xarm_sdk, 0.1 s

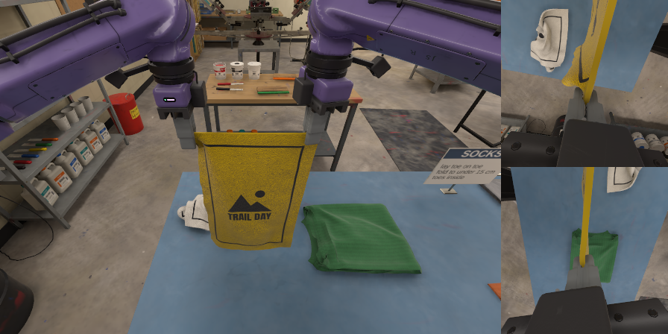R 503 -120 1321, 0 1 -100, 97 25 0, 3. L 501 124 1313, 0 0 -100, -100 -1 0, 7. Base. Head 0 41. Camera 134 0 1564, 75 0 -66, 0 -100 0
right.set_servo_cartesian([502.8, -120.4, 1321.2, -179.9, -0.5, 104.7])
right.set_gripper_position(26)
left.set_servo_cartesian([500.7, 123.9, 1313.1, 179.8, 0.0, -89.2])
left.set_gripper_position(63)
base.move(0.0, 0.0, 0.0)
head.move(0.0, 41.2)

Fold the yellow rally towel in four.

right.set_servo_cartesian([506.0, -129.3, 1325.0, -179.8, 0.0, 94.2])
right.set_gripper_position(0)
left.set_servo_cartesian([503.9, 121.9, 1316.0, 179.9, 0.0, -89.1])
left.set_gripper_position(55)
head.move(0.1, 41.3)
